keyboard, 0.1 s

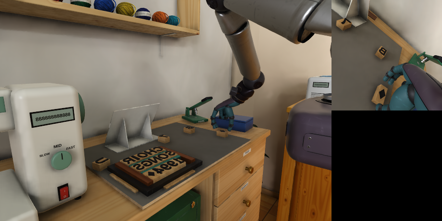R 243 250 848, 0 100 1, -70 0 71, 51, tips 15 14 125, 24 80 126, 6 80 126, -10 40 66, -22 39 59. Base. Camera 1062, 0 20 98, 100 1 0

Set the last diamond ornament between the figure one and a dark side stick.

> f4 x1
